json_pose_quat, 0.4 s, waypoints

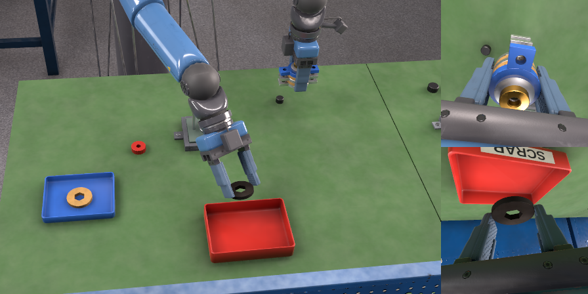R 699 -257 108, 69 -3 -73, 4 100 0, 53. L 513 59 122, 0 0 -100, 87 -49 -1, 54. Base. Camera 1343 -830 1059, -56 45 -70, 60 80 4
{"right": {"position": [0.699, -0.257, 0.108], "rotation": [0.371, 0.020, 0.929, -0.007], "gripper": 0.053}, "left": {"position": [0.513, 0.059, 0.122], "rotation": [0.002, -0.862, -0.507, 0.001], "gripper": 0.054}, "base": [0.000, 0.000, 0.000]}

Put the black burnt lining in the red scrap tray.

{"right": {"position": [0.706, -0.260, 0.107], "rotation": [0.374, 0.040, 0.926, -0.015], "gripper": 0.043}, "left": {"position": [0.513, 0.058, 0.123], "rotation": [-0.002, -0.864, -0.504, 0.000], "gripper": 0.044}}
